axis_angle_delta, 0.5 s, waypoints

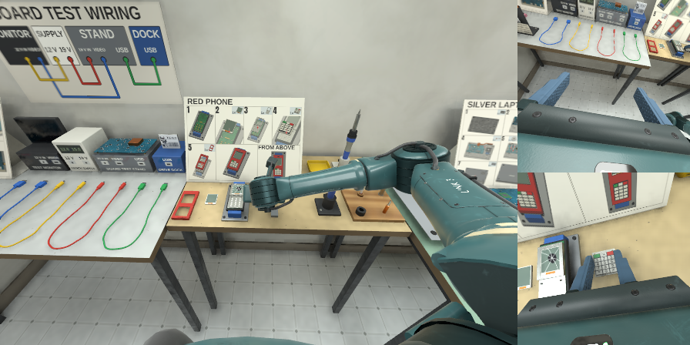R 536 -225 32, 64 -28 -72, -40 -91 0, 35. L 299 494 213, 79 -35 -50, -43 -90 -4, 110. Base. Head -22 38. Camera 109 -33 487, 73 -30 -61, -38 -93 0

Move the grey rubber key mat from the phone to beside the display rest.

right position: -0.1 0.0 -1.1; rotation: 0.69 0.64 0.33 0.1; gripper: 5.1
left position: 0.0 0.0 0.0
base: 0.0 0.0 0.0
